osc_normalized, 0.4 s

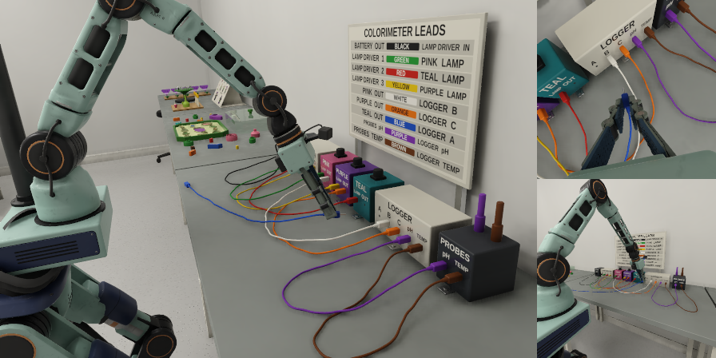R 598 -158 871, 39 -18 -90, -42 -91 0, 13. Base. Camera 233 -973 1266, 25 91 -33, 95 -29 -7

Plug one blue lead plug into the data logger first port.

[0.343, 0.046, -0.046, 0.009, 0.011, 0.405, 0.99, 0.000, 0.000, 0.000]
